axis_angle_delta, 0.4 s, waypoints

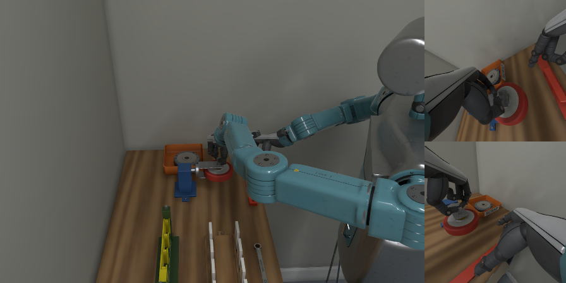R 459 -215 970, 35 48 -80, 77 -64 -4, 72, tips 15 -12 123, 15 106 123, 6 43 74. L 559 -147 997, 2 2 -100, -74 67 0, 2, tips 18 -34 106, 18 -58 107, 7 -45 63. Base. Camera 245 847 1745, 27 -80 -54, -95 -32 0

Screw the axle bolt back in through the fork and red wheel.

right position: 0.0 0.0 0.0; thumb: 0.0 0.0 0.0; index: 0.0 0.0 0.0; middle: 0.0 0.0 0.0
left position: 0.0 0.0 -0.8; gripper: 0.0; thumb: 0.1 -0.4 -0.2; index: 0.1 0.5 -0.3; middle: 0.0 0.0 0.0
base: 0.0 0.0 0.0
